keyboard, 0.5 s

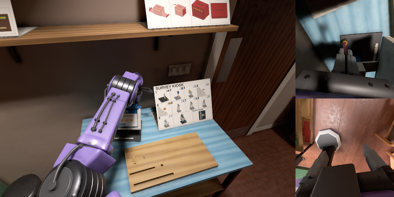R 481 353 -193, 0 100 0, 66 0 -76, 94. L -67 604 697, 3 100 -2, -26 -1 -97, 8. Base. Head 49 37. Camera 745, 0 60 80, 100 0 0

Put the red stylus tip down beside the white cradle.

L> f21 x8
